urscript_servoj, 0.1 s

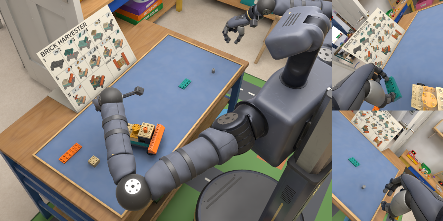R joints 99 76 -93 122 80 -60 25, 483 -274 912, 0 0 -100, 91 42 0, 19, tips 15 30 124, 24 64 125, 6 64 125, -10 40 66, -21 39 60. L joints 56 83 -50 113 80 -62 14, 496 380 895, -1 1 -100, -96 27 1, 20, tips 15 -25 125, 15 -75 125, 6 -45 63, -10 -43 56, -22 -42 51. Torso joints 566. Base. Camera -243 756 1859, 49 -43 -76, -66 -75 0
servoj([1.7258, 1.3343, -1.6184, 2.1369, 1.4033, -1.0399, 0.4355]) # right
rq_move(204) # right
set_thumb([0.015, 0.030, 0.124]) # right
set_index([0.024, 0.064, 0.125]) # right
set_middle([0.006, 0.064, 0.125]) # right
set_ring([-0.010, 0.040, 0.066]) # right
set_little([-0.021, 0.039, 0.060]) # right
servoj([0.9804, 1.4554, -0.8696, 1.9792, 1.4025, -1.0817, 0.2491]) # left
rq_move(203) # left
set_thumb([0.015, -0.025, 0.125]) # left
set_index([0.015, -0.075, 0.125]) # left
set_middle([0.006, -0.045, 0.063]) # left
set_ring([-0.010, -0.043, 0.056]) # left
set_little([-0.022, -0.042, 0.051]) # left
set_torso([0.566])
set_base([0.000, 0.000, 0.0000])

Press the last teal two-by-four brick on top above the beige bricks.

servoj([1.7256, 1.3336, -1.6187, 2.1364, 1.4023, -1.0398, 0.4358]) # right
rq_move(205) # right
set_middle([0.006, 0.063, 0.125]) # right
set_little([-0.021, 0.039, 0.059]) # right
servoj([0.9659, 1.4859, -0.8390, 1.9427, 1.7328, -1.0840, -0.2593]) # left
rq_move(244) # left
set_thumb([0.016, -0.036, 0.122]) # left
set_index([0.016, -0.065, 0.124]) # left
set_ring([-0.011, -0.043, 0.056]) # left
set_base([0.000, 0.000, 0.0002])
